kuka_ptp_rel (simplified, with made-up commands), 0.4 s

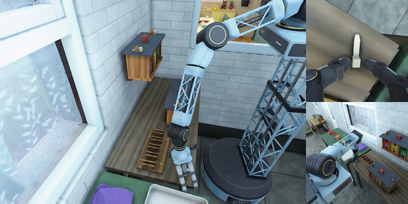R joints -22 99 32 60 -46 37 -49, 582 487 30, -15 6 -99, -32 94 11, 20, tips 0 -23 174, 30 122 159, 0 20 177, -30 129 153. Torso joints 934. Base. Camera 675 1054 923, 9 -79 -61, -99 -12 0

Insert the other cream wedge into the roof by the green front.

PTP_REL {A1 0.03, A2 -0.21, A3 -0.17, A4 0.46, A5 -0.17, A6 -0.43, A7 0.23}
GRIP(29.5)
SET_thumb({thumb_x 0.0, thumb_y 1.5, thumb_z -0.8})
SET_middle({middle_x 0.0, middle_y -3.6, middle_z -1.4})
SET_ring({ring_x 0.0, ring_y 2.5, ring_z -2.5})
